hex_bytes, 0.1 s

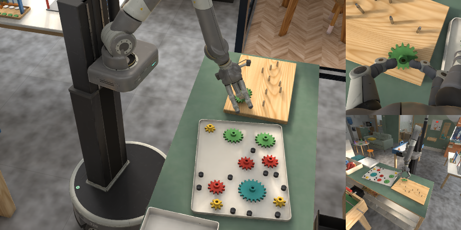R 314 1279 1559, 48 88 3, 1 2 -100, 28, tips 0 -27 158, 30 124 157, 0 24 160, -30 124 157. Base. Camera 1350, 0 67 74, 100 0 0

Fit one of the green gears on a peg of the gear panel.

800800810800800800D1D800800800800800800800800800800800800800800800
